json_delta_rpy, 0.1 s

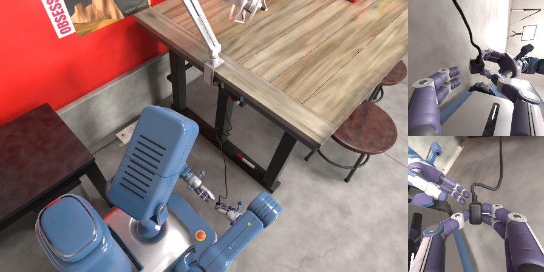R 425 -44 151, 6 82 -56, 68 -45 -58, 18, tips 0 -18 145, 12 17 146, -12 17 146. L 414 27 167, 14 -88 -45, -3 -45 89, 55, tips 0 37 146, 12 -36 147, -12 -36 147. Camera -26 -311 1491, 43 40 -81, 71 -70 3

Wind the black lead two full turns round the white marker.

{"right": {"position": {"x": -0.1, "y": 0.3, "z": 0.4}, "rotation": {"roll": -3.3, "pitch": -0.9, "yaw": 0.2}, "grip": 0.03}, "left": {"position": {"x": 1.0, "y": -2.8, "z": -0.2}, "rotation": {"roll": 1.1, "pitch": 2.3, "yaw": 0.0}}}
